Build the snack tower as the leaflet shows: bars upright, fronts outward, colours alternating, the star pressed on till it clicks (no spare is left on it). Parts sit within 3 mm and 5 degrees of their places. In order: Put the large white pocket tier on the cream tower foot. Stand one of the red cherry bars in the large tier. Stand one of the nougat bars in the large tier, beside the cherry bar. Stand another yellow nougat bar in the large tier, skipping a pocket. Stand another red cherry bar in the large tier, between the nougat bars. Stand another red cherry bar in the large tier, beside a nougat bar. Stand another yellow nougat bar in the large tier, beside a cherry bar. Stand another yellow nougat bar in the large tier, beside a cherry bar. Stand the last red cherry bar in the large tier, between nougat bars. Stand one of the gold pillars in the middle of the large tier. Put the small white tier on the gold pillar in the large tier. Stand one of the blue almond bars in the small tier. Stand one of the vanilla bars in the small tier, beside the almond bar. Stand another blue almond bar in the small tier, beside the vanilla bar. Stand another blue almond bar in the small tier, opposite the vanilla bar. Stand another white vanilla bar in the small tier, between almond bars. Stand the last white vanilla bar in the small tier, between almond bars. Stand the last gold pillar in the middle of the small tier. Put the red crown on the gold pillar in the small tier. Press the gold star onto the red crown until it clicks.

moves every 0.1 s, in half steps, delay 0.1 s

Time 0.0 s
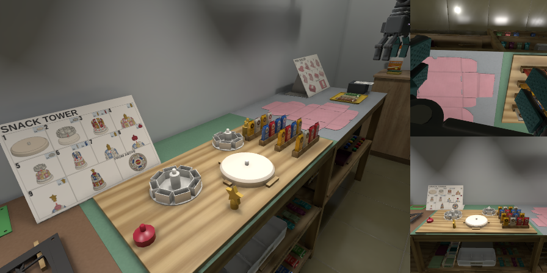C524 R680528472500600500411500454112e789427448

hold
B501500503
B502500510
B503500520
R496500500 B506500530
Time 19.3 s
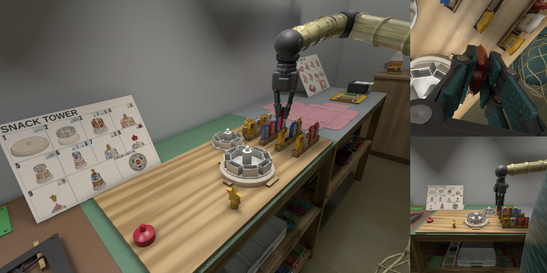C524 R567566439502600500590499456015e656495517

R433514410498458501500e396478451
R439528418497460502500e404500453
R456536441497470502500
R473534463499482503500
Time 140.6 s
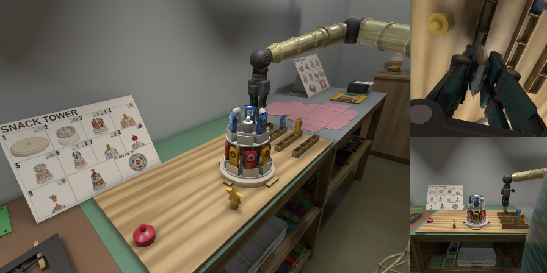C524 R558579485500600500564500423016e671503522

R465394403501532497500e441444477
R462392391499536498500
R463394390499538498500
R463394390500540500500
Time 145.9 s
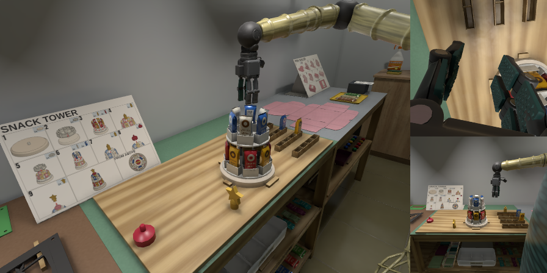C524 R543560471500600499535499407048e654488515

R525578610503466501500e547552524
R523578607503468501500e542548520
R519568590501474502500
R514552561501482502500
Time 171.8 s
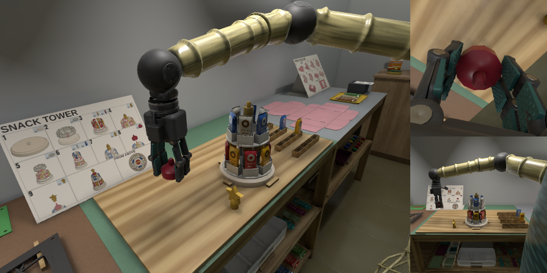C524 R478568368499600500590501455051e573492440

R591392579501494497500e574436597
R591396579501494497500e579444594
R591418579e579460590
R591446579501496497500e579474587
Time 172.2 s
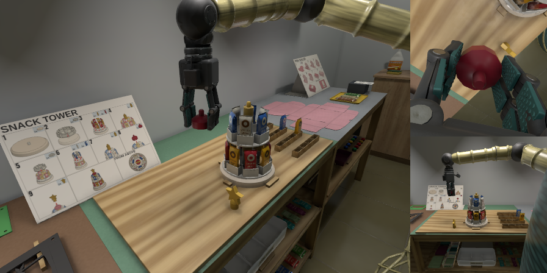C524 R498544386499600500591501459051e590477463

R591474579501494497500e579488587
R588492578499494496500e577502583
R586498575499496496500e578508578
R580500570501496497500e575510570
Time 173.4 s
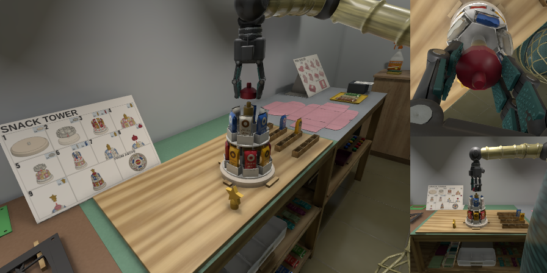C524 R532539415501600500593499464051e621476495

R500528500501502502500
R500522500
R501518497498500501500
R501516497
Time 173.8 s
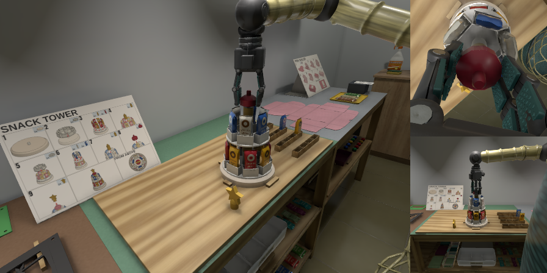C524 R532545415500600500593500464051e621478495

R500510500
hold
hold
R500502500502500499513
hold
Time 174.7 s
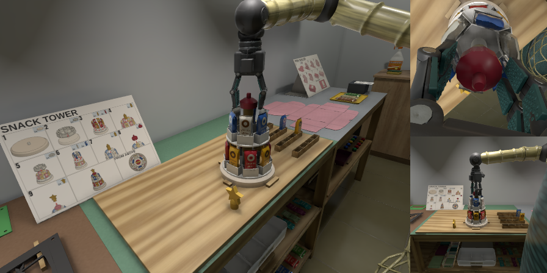C524 R532546415501600500593499464064e621479496

R499450498e505484497
R499428496500498500500e506472491
R495432482500488500470e493474483
R484456458500470500500e471482471
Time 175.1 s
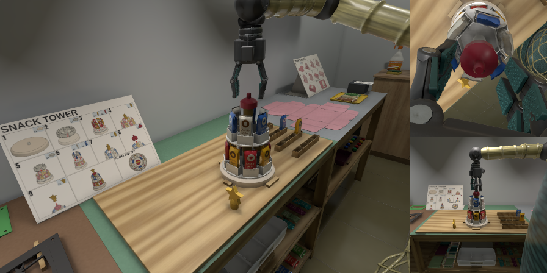C524 R532536415500600499593499464064e622476495

R471492428502448499500e447494456
R459518402500430500500e425508442
R455540388500418500500e414520432
R454564384501414502500e411532427
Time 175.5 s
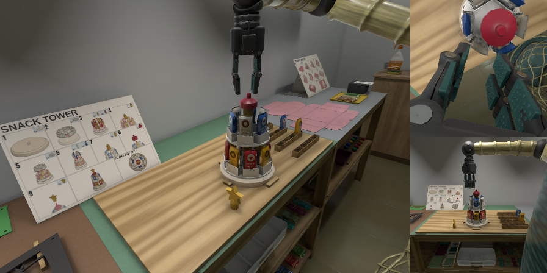C524 R526532400501600499600499501034e611474485

R459578391499420503500e418540430
R463582404498430501500e428548438
R472584429498446501500e445548453
R486584461498470501500e467542476
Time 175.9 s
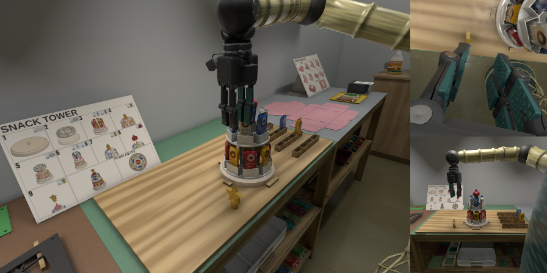C524 R517548377501600500582499558034e592482470

R496582486498488501500e482540495
R499582498e488544503
R500584500e491542504
R502582499e491538501
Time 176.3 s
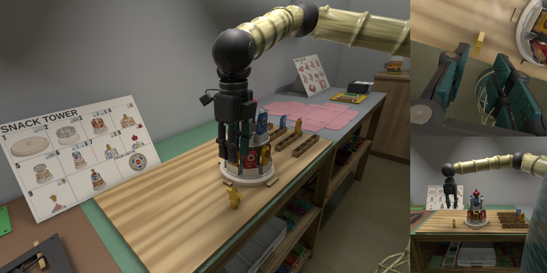C524 R515566372501600500572499569034e586492466

R502570499e493530500
R500556500e493528500
R500534500
hold
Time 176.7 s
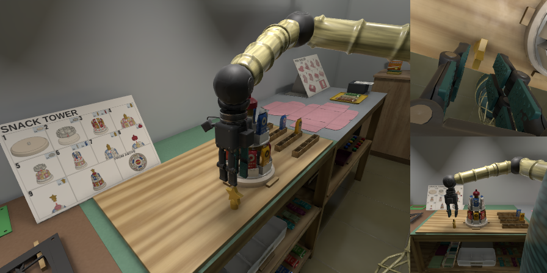C524 R515582372501600500572500569034e584499466

R502500499
hold
hold
Re501490497
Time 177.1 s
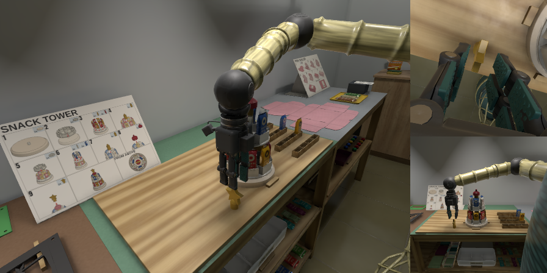C524 R515584372501600500573500569034e584500466

Re501470490
Re501454483
Re501448480
Re503448479
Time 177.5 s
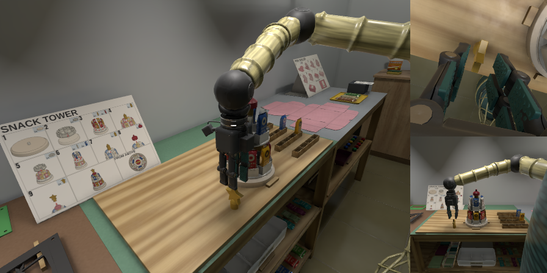C524 R515584372501600500573500569034e584494464

hold
R500500500e501486494
Re501492497
hold
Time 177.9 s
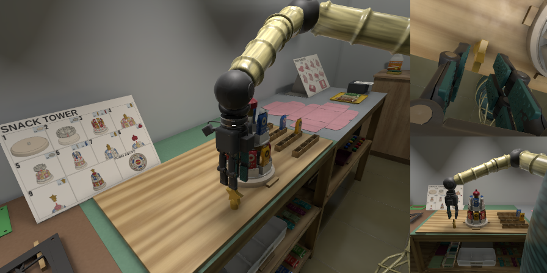C524 R515584372501600499573500569034e585487461

hold
hold
R502520499
R504544499501498502500
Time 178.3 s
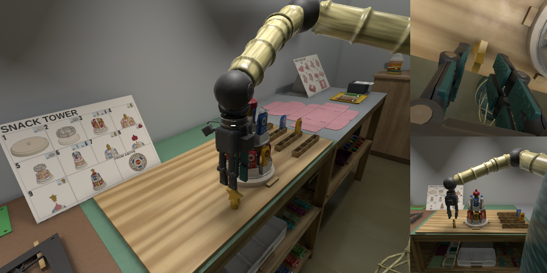C524 R515585372501600499573500569034e585487461

R503556498e489530498
R502556499500500500500e489532498
R500546500e492526498
R500528500
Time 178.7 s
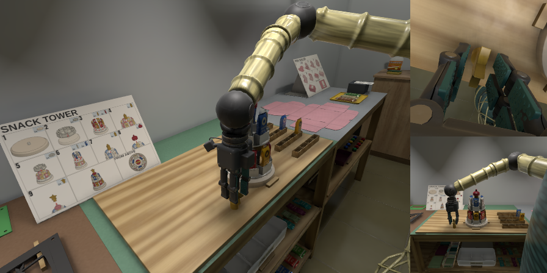C524 R515597372500600500572500569034e582492460

R502514499
R502504499500500500466
hold
hold
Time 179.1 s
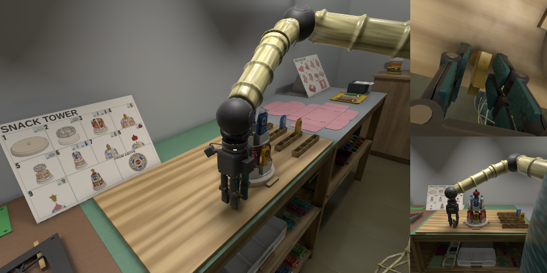C524 R515600372500600500572500569024e582494459

hold
R500496500
R500482500
R499464498
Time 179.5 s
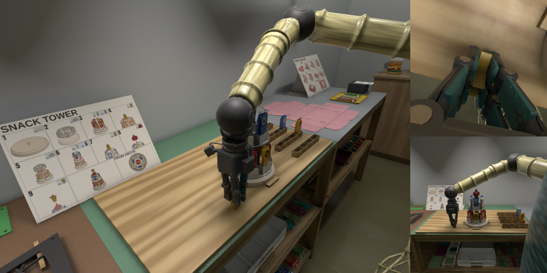C524 R515599372501600500572500569011e582494460

R499434498e513472508
R500410500e518460509
R501398502e523448509
R503394505500506500500e525448510
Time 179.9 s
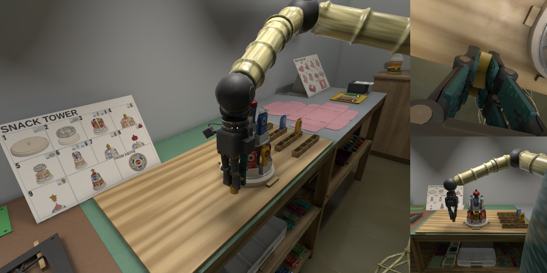C524 R515583372500600500572500569011e584487461

R508392519500522500500e534444518
R514392539502540499500e545440528
R523392559501562497500e559436538
R530392574499578498500e571436546
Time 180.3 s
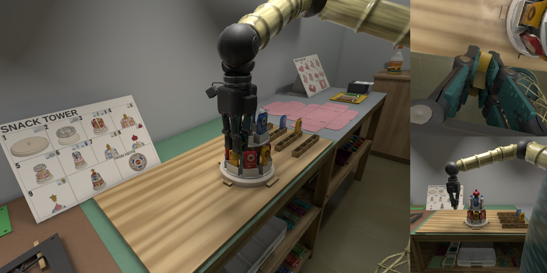C524 R518559378500600500586500551011e592475465

R533392582500584500500e579436546
R534394583501588497500e580438541
R531400583501588497500e579444536
R530410581502588499500e577450533
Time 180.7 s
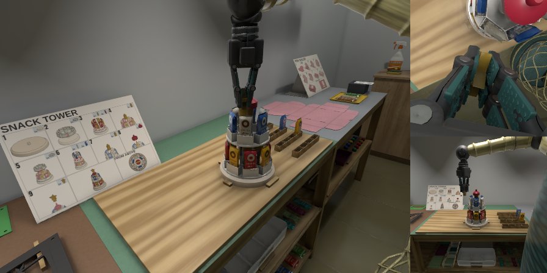C524 R525535396500600499599500489011e610461476

R531438580502586499500e571462532
R528466575501578497500e560476530
R520492556501558497500e540488521
R510508534502536499500
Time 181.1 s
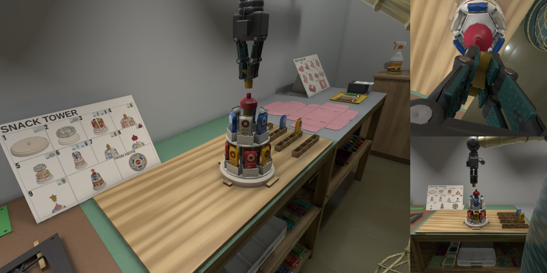C524 R531523412500600499575499434011e626453483

R504510514502518499500
hold
hold
R500512500
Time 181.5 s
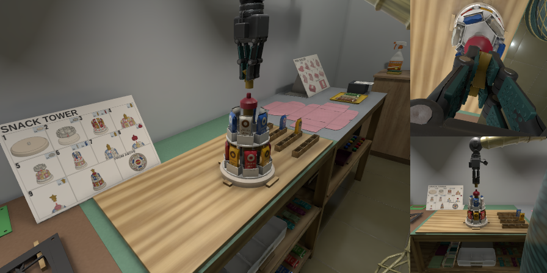C524 R532525415500600500567500426011e629452485

R502522499
R501524497
R499520498
R500518500
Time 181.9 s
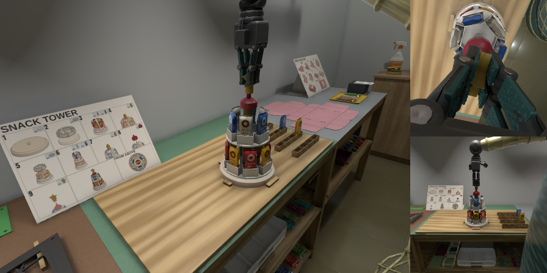C524 R533529415500600500567499426011e628453485

R502516499
hold
R501502497
hold
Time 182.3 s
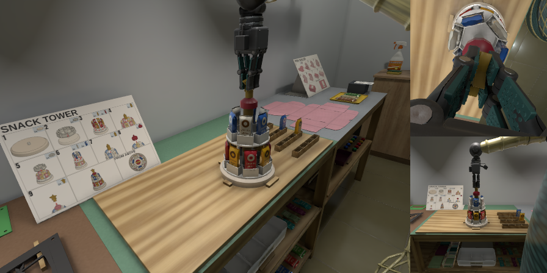C524 R533532415500600500567500426011e627453485

hold
R500506500e498510504
R500514500
R500518500
R500522500
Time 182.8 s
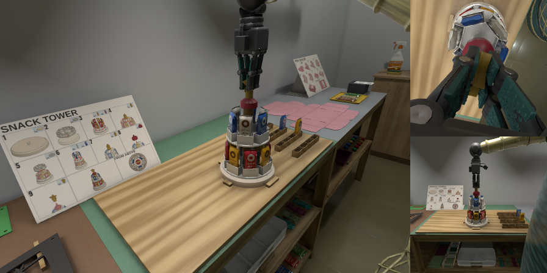C524 R533532415500600500567500426011e627454486

hold
R500518500
R500510500
R500500500
R500498500
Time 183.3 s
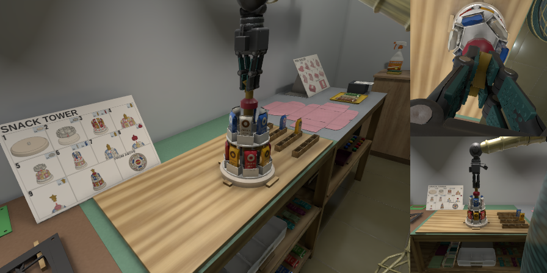C524 R533532415500600500567500426011e627454486

hold
hold
R499498498
hold
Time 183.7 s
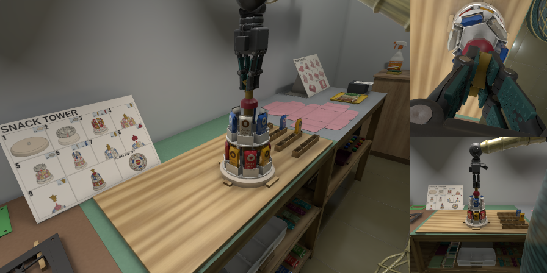C524 R533532415500600500567500426011e627454486

R499498498
hold
R500498500
R500498500
hold
R501498497500500500513
hold
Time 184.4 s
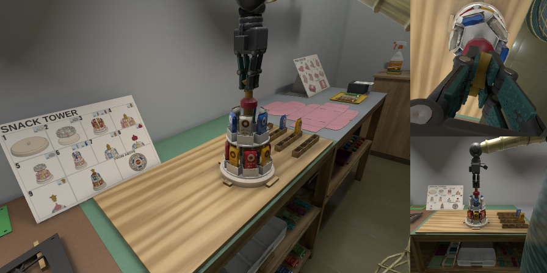C524 R532532415500600500567499426011e627454486

R500500500
R500500500
R500496500
R502482499
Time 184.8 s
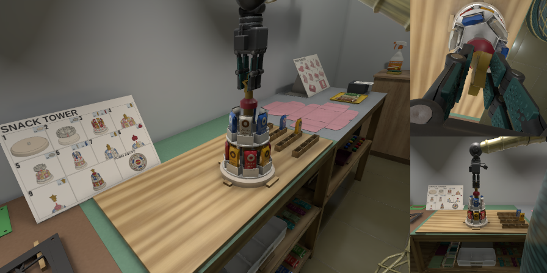C524 R532532415500600500567499426024e627454486

R502460499500500500540e507490500
R503430498500500500540e514482496
R511410498500500500540e522472493
R539422493500500500532e535474503
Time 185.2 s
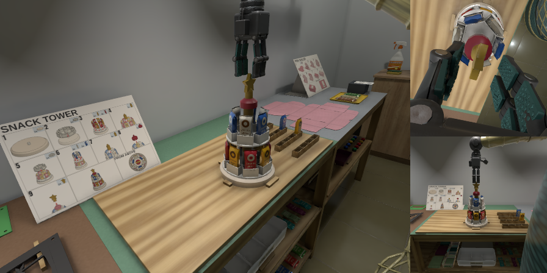C524 R533520415500600499567499426061e629451485

R570448490e550482517
R596476489e562490528
R605494488e564496532
R584502490e548502526
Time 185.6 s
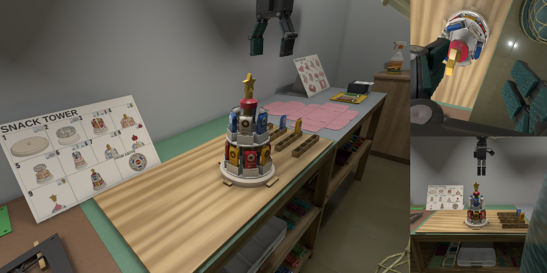C524 R550510413499600499567500426080e640447489

R552502492e529504515
R526502495501500497500e512502507
hold
hold
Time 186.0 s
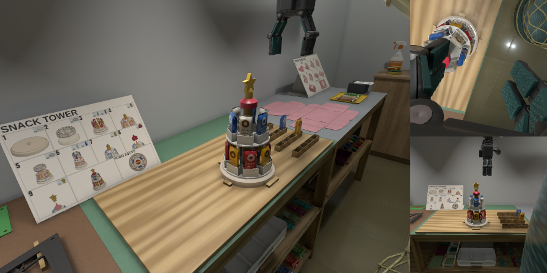C524 R560511412500600500567500426080e648447493

hold
hold
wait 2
R502502499
hold
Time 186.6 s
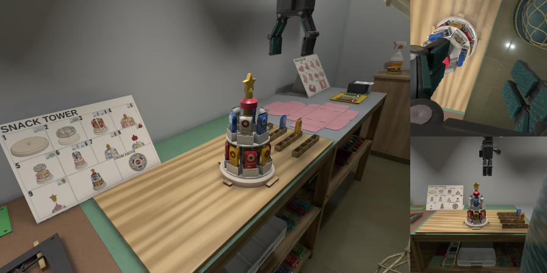C524 R560511412500600500567499426080e648447493

hold
hold
hold
hold
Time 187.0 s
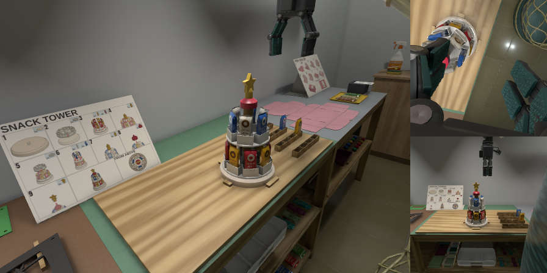C524 R560511412500600500567499426080e648447493

hold
hold
hold
hold
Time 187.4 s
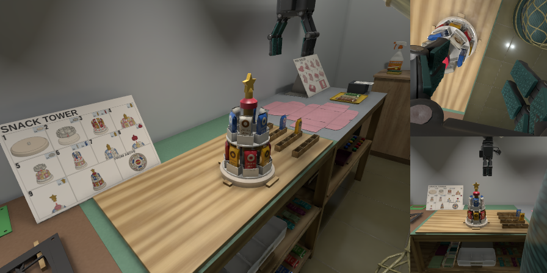C524 R560511412500600500567499426080e648447493

done
